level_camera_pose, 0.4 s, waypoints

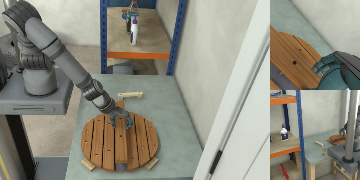R -11 675 689, 1 100 -2, 100 -1 7, 36, tips 12 15 104, 18 63 105, 4 64 105. Base. Camera 759, 4 58 81, 100 -7 0
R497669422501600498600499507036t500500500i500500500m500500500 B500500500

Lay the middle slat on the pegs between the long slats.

R497676422501600498600499506021t502528491i500482495m500489497
